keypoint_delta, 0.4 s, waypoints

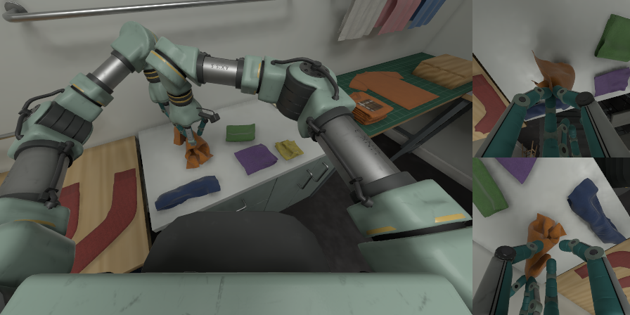R -145 376 388, -4 99 12, -76 5 -64, 30, tips 0 -23 147, 20 12 147, -20 12 147. L -216 377 471, 13 99 -6, 75 -6 65, 0, tips 0 11 148, 5 -5 147, -5 -4 148. Base. Head 0 52. Camera 972, 0 79 62, 100 0 0

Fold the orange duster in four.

R507494498t500500500i500500500m500500500 L502479496502502518482502492t500479488i478514484m522515483 B500500500
